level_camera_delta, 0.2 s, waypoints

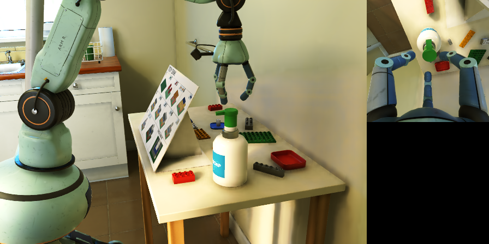R 119 238 874, 1 100 0, 52 0 86, 56, tips 0 -38 147, 30 18 147, -30 18 147. Base. Camera 497, -1 33 94, 100 3 0

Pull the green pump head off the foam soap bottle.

R503504502500503500492t500505499i495497499m505497499 B500500500
